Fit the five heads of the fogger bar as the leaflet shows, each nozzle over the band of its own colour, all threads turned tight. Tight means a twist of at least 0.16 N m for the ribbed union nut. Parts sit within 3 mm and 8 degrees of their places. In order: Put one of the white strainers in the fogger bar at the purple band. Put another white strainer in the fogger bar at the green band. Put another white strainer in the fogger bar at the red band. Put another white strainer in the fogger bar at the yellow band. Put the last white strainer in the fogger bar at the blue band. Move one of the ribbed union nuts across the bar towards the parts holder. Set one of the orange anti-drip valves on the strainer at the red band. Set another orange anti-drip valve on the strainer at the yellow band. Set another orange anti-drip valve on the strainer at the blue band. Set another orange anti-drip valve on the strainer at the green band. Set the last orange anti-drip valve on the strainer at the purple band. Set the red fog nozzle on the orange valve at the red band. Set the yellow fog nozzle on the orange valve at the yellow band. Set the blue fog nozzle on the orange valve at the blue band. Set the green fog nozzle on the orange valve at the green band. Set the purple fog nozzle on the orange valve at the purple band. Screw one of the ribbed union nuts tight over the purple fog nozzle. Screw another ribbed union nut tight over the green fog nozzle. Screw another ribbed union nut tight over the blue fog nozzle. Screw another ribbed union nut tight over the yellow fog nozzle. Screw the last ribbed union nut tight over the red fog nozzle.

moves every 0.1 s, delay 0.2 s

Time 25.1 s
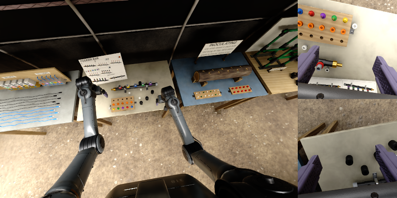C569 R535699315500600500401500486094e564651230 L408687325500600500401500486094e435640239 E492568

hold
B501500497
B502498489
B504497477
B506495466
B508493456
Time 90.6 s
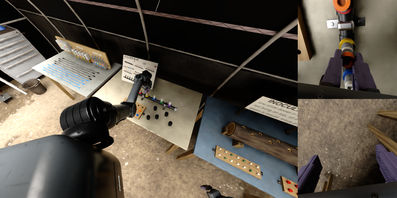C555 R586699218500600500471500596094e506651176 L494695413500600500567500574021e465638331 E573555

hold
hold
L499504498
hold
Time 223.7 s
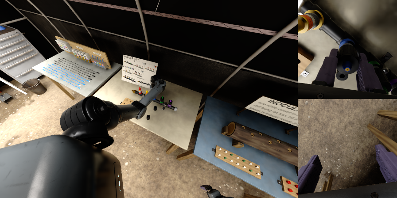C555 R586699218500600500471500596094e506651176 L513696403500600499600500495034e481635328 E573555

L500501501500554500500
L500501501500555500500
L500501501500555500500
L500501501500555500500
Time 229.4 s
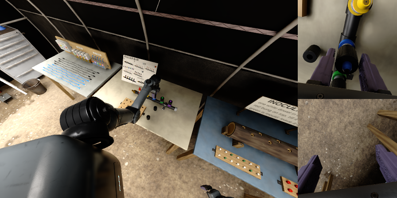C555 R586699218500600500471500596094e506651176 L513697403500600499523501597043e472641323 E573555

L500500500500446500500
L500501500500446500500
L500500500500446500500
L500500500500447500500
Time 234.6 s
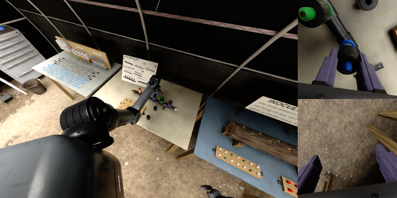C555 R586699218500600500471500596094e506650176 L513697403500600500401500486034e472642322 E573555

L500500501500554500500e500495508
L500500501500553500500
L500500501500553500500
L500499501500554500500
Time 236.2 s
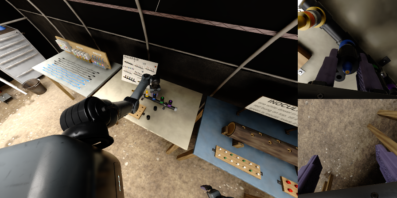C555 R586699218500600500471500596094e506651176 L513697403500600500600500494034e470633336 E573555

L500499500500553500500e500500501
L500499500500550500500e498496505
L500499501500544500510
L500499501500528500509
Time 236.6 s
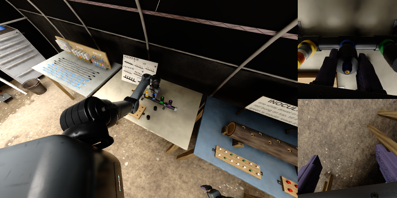C555 R586699218500600500471500596094e506650176 L513697403500600500564500423034e470632337 E573555

L499499501500512500500
hold
hold
hold
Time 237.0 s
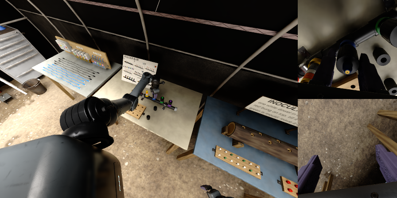C555 R586699218500600500471500596094e506650176 L513697403500600500533500405044e468630340 E573555

hold
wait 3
L501500500500481500500e504506492
L501500500500461500500
L500501499500452500500
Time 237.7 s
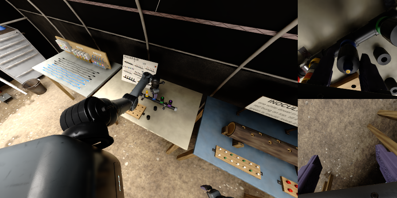C555 R586699218500600500471500596094e506651176 L513697403500600500544500410043e469632339 E573555

L499500500500448500500
L499500500500447500500
L500500499500446500500
L500500500501446500500
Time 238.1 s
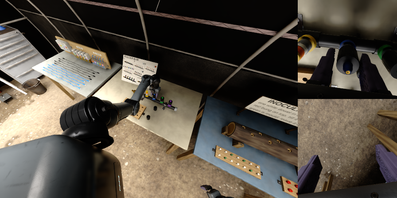C555 R586699218500600500471500596094e506650176 L513697403500600499595500468043e471636332 E573555

L500500500501447501500
L500500500500447500500
L500500500500447500500
L500500500500447500500
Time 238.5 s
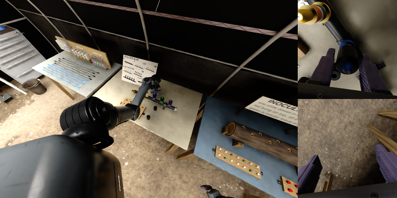C555 R586699218500600500471500596094e506650176 L513697403500600500587500549043e472640326 E573555

L500500500500446500500
L500500500500446501500
L500500500500447501500
L500500500500447500500
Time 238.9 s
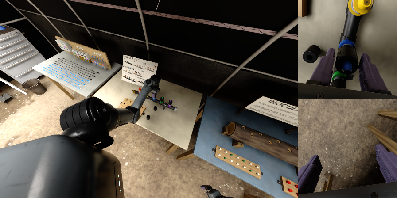C555 R586699218500600500471500596094e506650176 L513697403500600500523500597043e472641323 E573555

L500500500500446500500
L500500500500446500500
L500500501500446500500
L501500500500447501500
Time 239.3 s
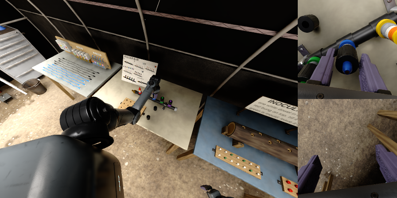C555 R586699218500600500471500596094e506650176 L513697403500600500443501582043e472642322 E573555

L500499500500447501500
L500500500500446500500
L500500500500446500500e509494506
L500500500500446500500
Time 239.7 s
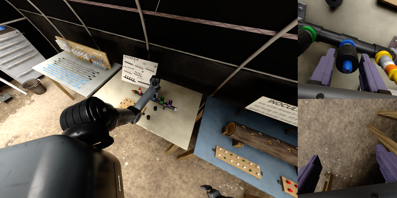C555 R586699218500600500471500596094e506650176 L513697403500600500401500513043e474641323 E573555

L500500501500446500500
L499500500500447501500
L500500500500447501500
L501500500500447500500
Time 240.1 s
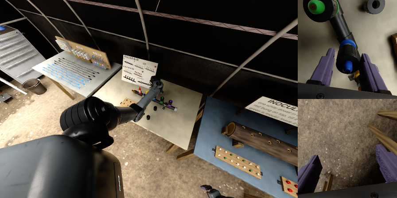C555 R586699218500600500471500596094e506651176 L513697403500600500424500435043e479637326 E573555

L500500500500446500500
L500500500500446500500e508494504
L500500500500447500500e501499501
L499500499500447500500e501499501
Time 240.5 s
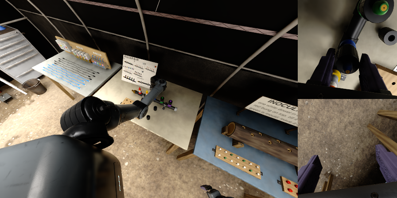C555 R586699218500600500471500596094e506651176 L513697403500600500497500400043e484634329 E573555

L500500500500446500500e500499501
L501500500500446500500e499500500
L500500500500446500500e498501500
L500500500500446500500e500500500
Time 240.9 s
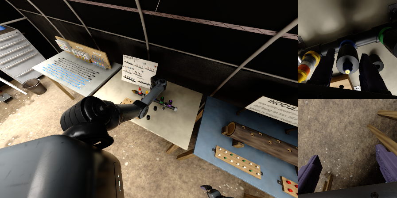C555 R586699218500600500471500596094e506650176 L513697403500600500572500430043e485633329 E573555

L500500500500447500500e501499501
L500500500500450500500e505496502
L500500500500456500495
L500500500500472500500
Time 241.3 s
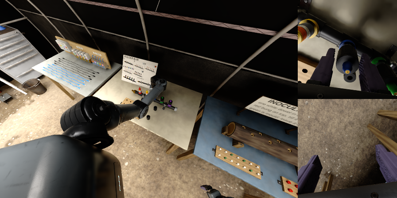C555 R586699218500600500471500596094e506651176 L513697403500600500600500503043e485633329 E573555

L501500500500488500500
hold
hold
L500500500500500500495
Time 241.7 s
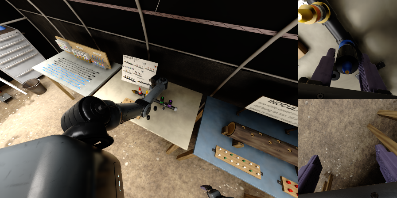C555 R586699218500600500471500596094e506651176 L513697403500600500595500530038e489631330 E573555

hold
L500500500500500500495
hold
L500500500500501500495
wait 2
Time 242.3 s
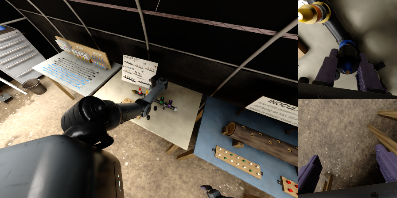C555 R586699218500600500471500596094e506651176 L513697403500600500596500530034e489631330 E573555

L500500500500512500500
L500500500500526500500e488508498
L500500500500539500500
L500500500500548500500
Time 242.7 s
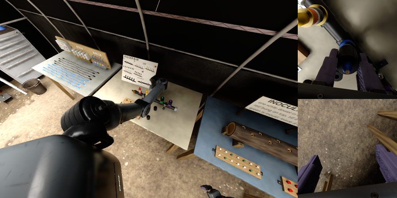C555 R586699218500600500471500596094e506651176 L513697403500600500599500510034e486632329 E573555

L500500500500552500500
L500500500500554500500
L500500500500554501500
L499500500500553501500
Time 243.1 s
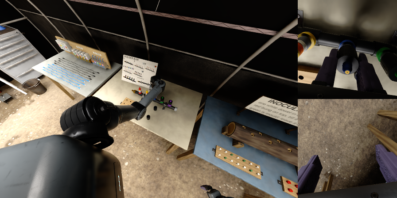C555 R586699218500600500471500596094e506650176 L513697403501600500578500438034e480637327 E573555

L499500500500553500500
L499500501500554500500
L499500501500554500500
L499500501500553500500
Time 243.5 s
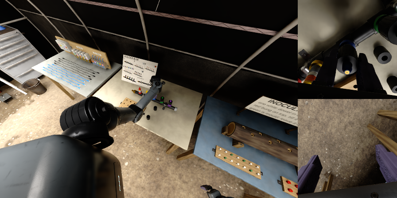C555 R586699218500600500471500596094e506650176 L513697403500600500507500400034e475640324 E573555

L499500501500553500500
L499500501501553500500
L499500501501553500500
L499500501500553500500
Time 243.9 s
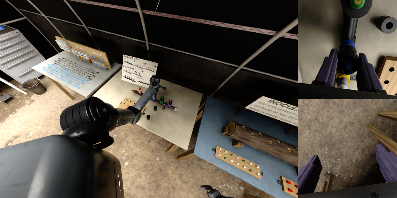C555 R586699218500600500471500596094e506650176 L513697403500600500432500426034e473641322 E573555

L500500501500553500500
L500500501501553500500
L500500501501553500500
L500500501500553500500
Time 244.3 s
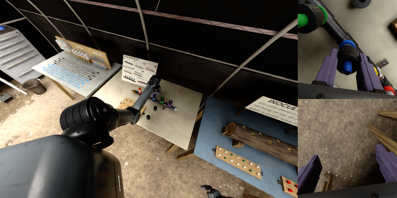C555 R586699218500600500471500596094e506650176 L513697403500600500400500499034e472642322 E573555

L500500501500553500500e500495509
L500500501500553500500
L500500501500553500500
L500500501500553500500
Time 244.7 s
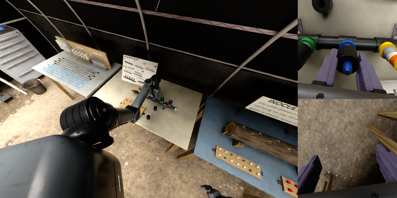C555 R586699218500600500471500596094e506650176 L513697403500600500432500573034e472640325 E573555

L500500501500553500500
L500500501500553500500
L501500501500552500500
L501500501500553500500
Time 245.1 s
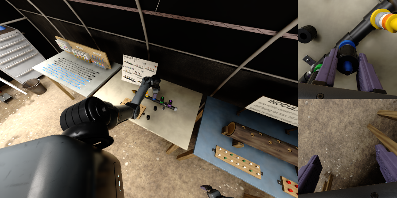C555 R586699218500600500471500596094e506651176 L513697403500600500507500600034e471637330 E573555

L500500501500553500500
L500500500500553500500e496494509
L500500500500553500500e499499502
L500500500500553500500e500500500
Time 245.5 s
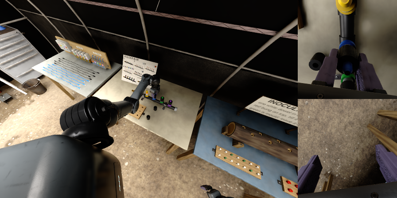C555 R586699218500600500471500596094e506650176 L513697403500600500578500563034e470633336 E573555

L500500500500553500500e500500500
L500499500500552500500e500499501
L500499500500544500500e500499500
L500500500500535500500e500499501
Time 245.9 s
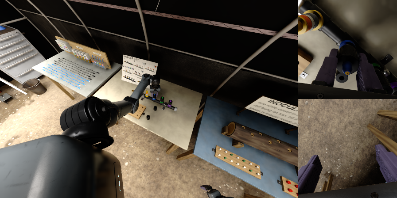C555 R586699218500600500471500596094e506651176 L513697403500600500599500488035e470633337 E573555

L500500501500530500504e500501500
L500500501500528500514e500500500
L499500499500517500500
L499500500500504500500
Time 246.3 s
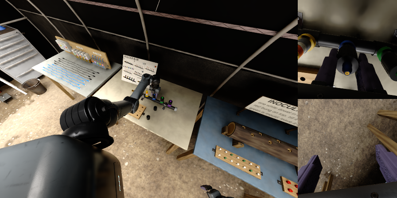C555 R586699218500600500471500596094e506650176 L513697403500600500583500444035e470633336 E573555

hold
hold
hold
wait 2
L500500500500488500495
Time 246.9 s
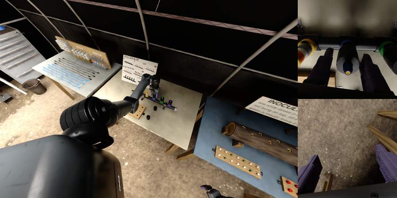C555 R586699218500600500471500596094e506651176 L513697403500600500580500441048e470633337 E573555

L500500500500473500500
L500501499500461500500
L500500499500451500500
L500500500500447500500
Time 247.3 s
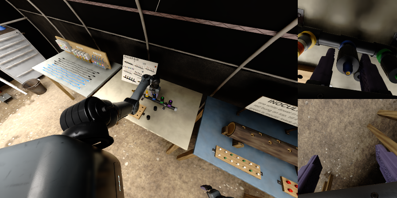C555 R586699218500600500471500596094e506651176 L513697403500600500597500474043e471635333 E573555

L500500500500447500500
L500500500500447501500
L500500500500447501500
L500500500501447500500
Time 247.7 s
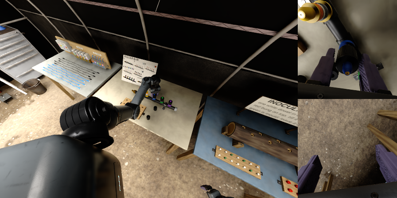C555 R586699218500600500471500596094e506650176 L513697403500600499585500553043e472639327 E573555

L500500500501447500500
L500500500500447500500
L501500500500448500500
L500500500500447500500
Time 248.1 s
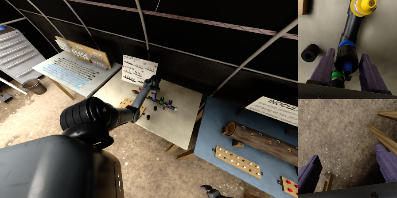C555 R586699218500600500471500596094e506650176 L513697403500600500518500598043e472641323 E573555

L500500500500449500500
L500500500500458500500
L500500500500468500495
L500500500500481500500
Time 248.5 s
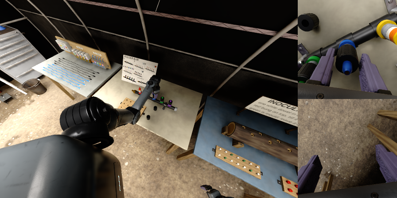C555 R586699218500600500471500596094e506650176 L513697403500600500446500584043e472642322 E573555

L500500500500492500500
hold
hold
L500500500500500501495
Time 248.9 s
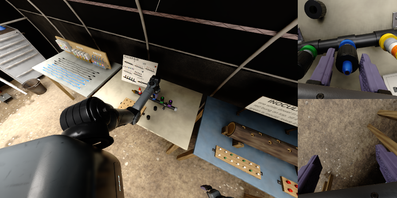C555 R586699218500600500471500596094e506650176 L513697403500600500432500573038e472642322 E573555

hold
L500500501500500500495
hold
L500500500500500500495
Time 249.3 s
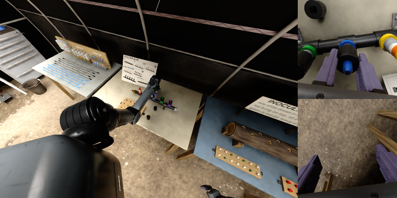C555 R586699218500600500471500596094e506650176 L513697403500600500431500573034e472642322 E573555

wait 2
L500500501500512500500
L500500501500526500500
L499500500500539500500
L498500500500549500500
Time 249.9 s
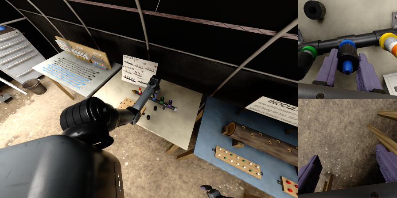C555 R586699218500600500471500596094e506651176 L513697403500600500440500580034e472642322 E573555

L499500500500553500500
L500500501500553500500
L500500501500553500500
L500500501500553500500
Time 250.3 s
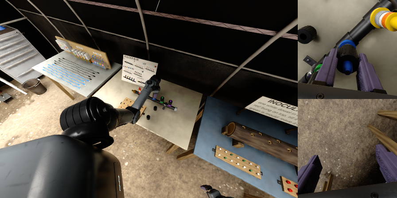C555 R586699218500600500471500596094e506650176 L513697403500600500509500600035e472641324 E573555

L500500501500553500500
L500500501500551500500e500497507
L500500501500543500500
L500500500499535500500
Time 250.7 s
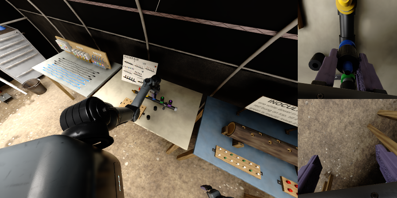C555 R586699218500600500471500596094e506651176 L513697403500600500577500563034e471640327 E573555

L500500500499531500500
L500500500500528500513
L500500500500516500500
L500500499499503500500
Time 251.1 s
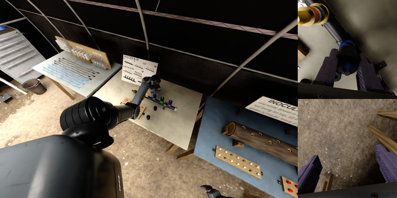C555 R586699218500600500471500596094e506650176 L513697403500600500599500516034e471637330 E573555

hold
hold
hold
hold
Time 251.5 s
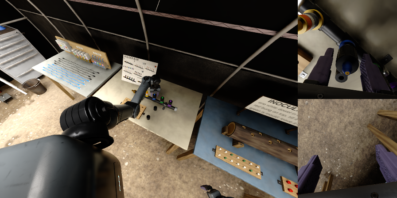C555 R586699218500600500471500596094e506650176 L513697403500600500600500508048e471637330 E573555

hold
L500487500
L501474500
L510472496
L519476490
L531484483
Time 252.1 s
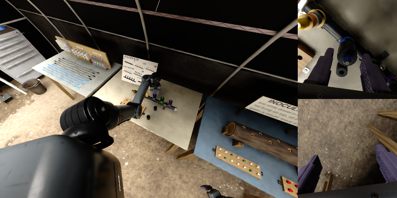C555 R586699218500600500471500596094e506650176 L514688402500600500600500508048e477637328 E573555

L539492479
L534503482
L522512487
L509518494
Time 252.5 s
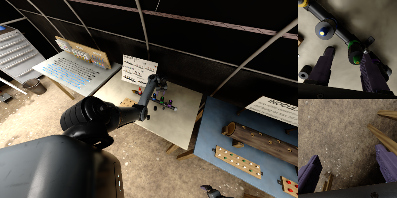C555 R586699218500600500471500596094e506650176 L529685395500600500600500508048e484636324 E573555

L503520499
L501520500
L499518500
L499513500
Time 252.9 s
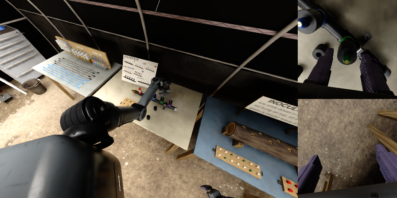C555 R586699218500600500471500596094e506650176 L532693393500600500600500508048e481636326 E573555

L500508500
L500504501
L500502500
hold
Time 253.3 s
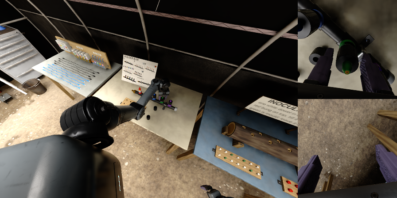C555 R586699218500600500471500596094e506650176 L532697393500600500600500508048e479637328 E573555

L500500500500500500495
L500500500
hold
hold
L500500500500500500495
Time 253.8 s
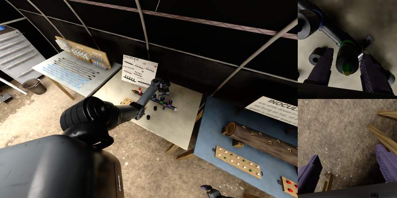C555 R586699218500600500471500596094e506650176 L532697393500600500600500508043e479637328 E573555

hold
L500500500500500500495
hold
L500500500500500500495
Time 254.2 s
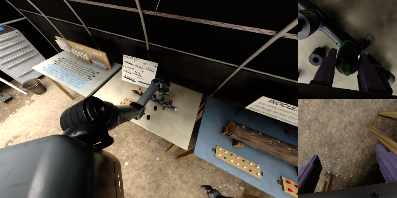C555 R586699218500600500471500596094e506650176 L532697393500600500600500508035e479637328 E573555

hold
L500500500500502500495
L500500500500510500500
L500500500500520500500
L500500500500530500500
L500500500500535500500
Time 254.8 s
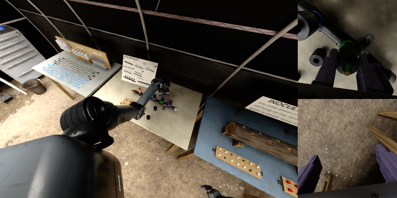C555 R586699218500600500471500596094e506650176 L532697393500600500600500498035e479636329 E573555

L500500500500534500504
L500499500500532500504e499494508
L500499500500528500500
L500500500500523500513
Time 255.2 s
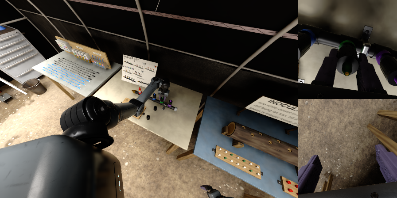C555 R586699218500600500471500596094e506650176 L532697393500600500587500451035e478633333 E573555

hold
hold
L500500500500499500500
hold
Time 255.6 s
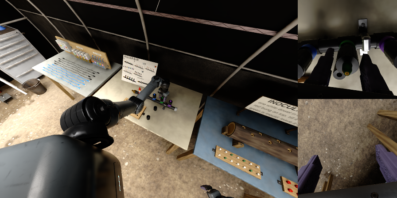C555 R586699218500600500471500596094e506651176 L532698393500600500571500430048e478632335 E573555

hold
hold
hold
L500485500500492500500e510505488
L502471499500483500500e521507479
